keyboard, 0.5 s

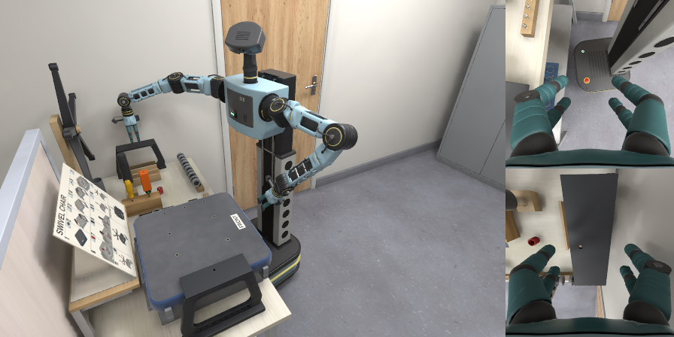R -710 713 1534, 1 100 0, -44 1 90, 96, tips 18 -56 131, 19 56 131, -19 56 131, -19 -55 132. L 58 854 1073, -27 83 48, 87 0 50, 60, tips 19 38 131, 19 -38 131, -19 -38 131, -19 38 131. Base. Camera 1635, -1 52 85, 100 2 0

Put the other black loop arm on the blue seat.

R> d1 s1 x1
